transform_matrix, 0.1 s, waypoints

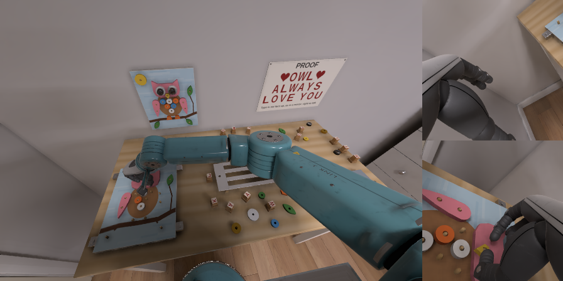R 450 197 42, 0 0 -100, 44 90 0, 8, tips 19 30 107, 19 62 108, 7 44 63. L 282 468 167, 0 0 -100, -98 -17 0, 96, tips 15 12 123, 21 -106 124, 4 -106 125. Base. Head -9 46. Camera 166 -12 519, 69 -10 -72, -15 -99 0
right matrix: -0.898 0.441 0.004 0.450 0.441 0.898 0.001 0.197 -0.003 0.002 -1.000 0.042; gripper: 0.008; thumb: 0.019 0.030 0.107; index: 0.019 0.062 0.108; middle: 0.007 0.044 0.063
left matrix: 0.175 -0.985 0.003 0.282 -0.985 -0.175 0.000 0.468 0.000 -0.003 -1.000 0.167; gripper: 0.096; thumb: 0.015 0.012 0.123; index: 0.021 -0.106 0.124; middle: 0.004 -0.106 0.125
base: 0.000 0.000 0.000
head: -0.149 0.800

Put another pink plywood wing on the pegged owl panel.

right matrix: -0.897 0.441 0.004 0.451 0.441 0.897 0.000 0.185 -0.003 0.002 -1.000 0.086; gripper: 0.010; thumb: 0.018 0.030 0.106; index: 0.018 0.065 0.107; middle: 0.007 0.044 0.068
left matrix: 0.175 -0.985 0.002 0.283 -0.985 -0.175 0.001 0.467 0.000 -0.002 -1.000 0.166
head: -0.152 0.801
